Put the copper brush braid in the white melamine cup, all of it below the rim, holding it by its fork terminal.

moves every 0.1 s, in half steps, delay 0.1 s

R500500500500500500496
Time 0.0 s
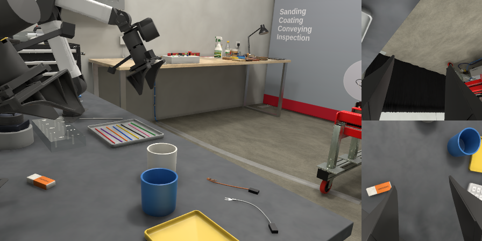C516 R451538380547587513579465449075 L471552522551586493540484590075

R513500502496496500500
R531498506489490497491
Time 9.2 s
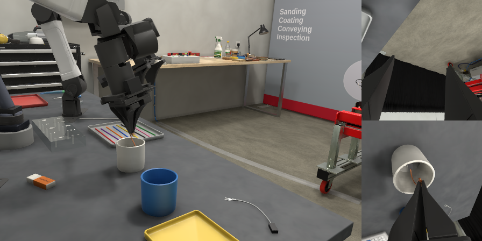C516 R475557416537593499572472564003 L471552522551586493540484590075

R501554497497502506500
R498536497
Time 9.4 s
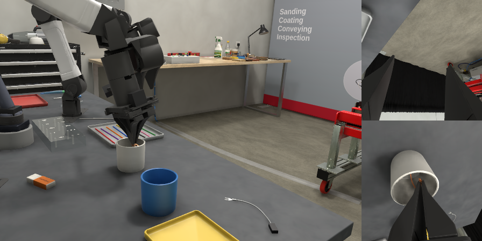C516 R475564416534594498573475563003 L471552522551586493540484590075

hold
hold
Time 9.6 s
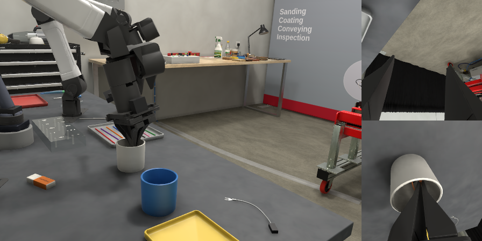C516 R476567416534594497573476563003 L471552522551586493540484590075

hold
R498510497498500501500
R498510497498500501510
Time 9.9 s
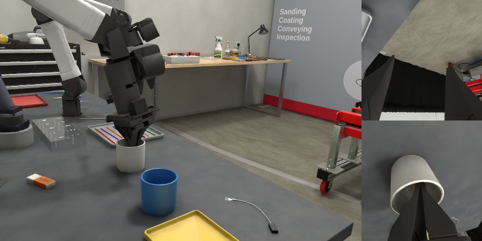C516 R475567416534594497573476564003 L471552522551586493540484590075

R498510497498500501508
hold
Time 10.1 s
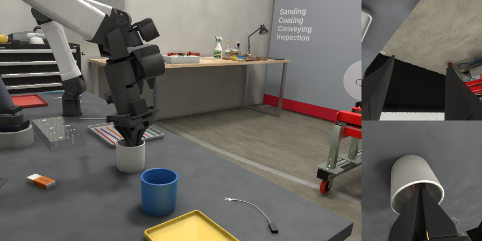C516 R475567416534594497573476564012 L471552522551586493540484590075

hold
R501496497
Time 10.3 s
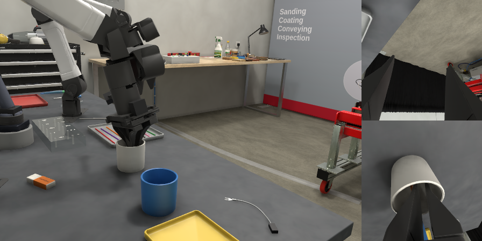C516 R475567416534594497573476564011 L471552522551586493540484590075

R504464500501500497500
R505432502504500495500
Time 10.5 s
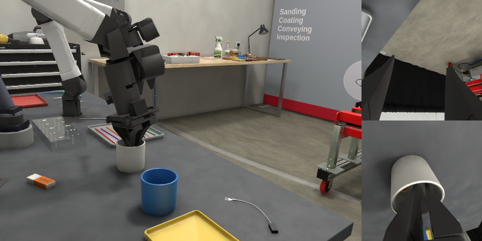C516 R475567416533594497573476564011 L471552522551586493540484590075

R507408505508498491500
R499398498513496490535
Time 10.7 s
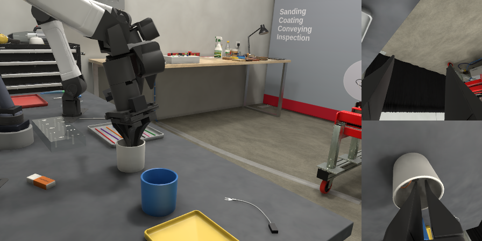C516 R475563416533594497573476564011 L471552522551586493540484590075

R480392481516494491500
R461392467517494490540
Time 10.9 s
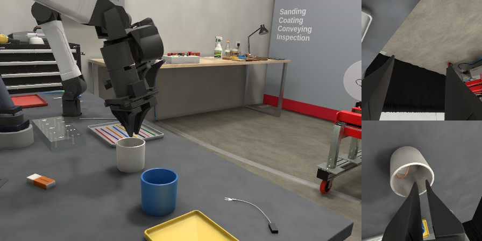C516 R475555416535594501572472564023 L471552522551586493540484590075

R450398460517494490530
R452418463516494491500
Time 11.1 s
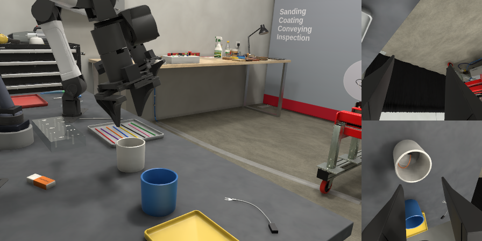C516 R472546413538593506570468563063 L471552522551586493540484590075

R470452476
hold
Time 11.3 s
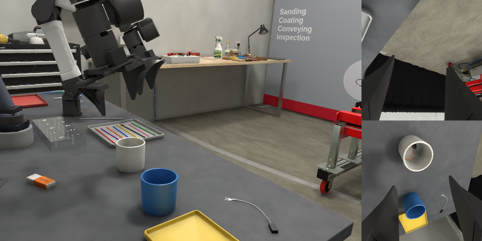C516 R467538410540591511568462563075 L471552522551586493540484590075

R496492497
hold
